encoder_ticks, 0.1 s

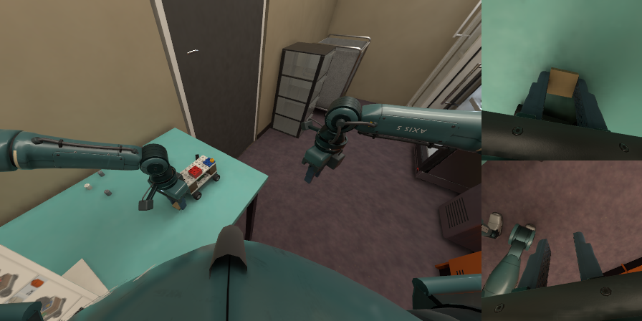R joints 95 58 -101 115 -90 83 23, 410 -242 113, 0 -1 -100, 56 -83 1, 30. L joints 97 44 -123 113 84 -62 39, 396 191 12, 0 0 -100, 50 87 0, 31. Torso joints 291. Base. Head -3 46. Camera 109 -4 500, 70 -4 -72, -5 -100 0
3130,2703,899,3357,1019,2996,2314,30,3152,2546,645,3331,2999,1346,2491,31,291,0,0,2048,2013,2568

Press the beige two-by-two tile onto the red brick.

3131,2703,900,3358,1019,2996,2315,30,3162,2553,651,3338,3012,1336,2486,0,290,0,0,2048,2014,2568
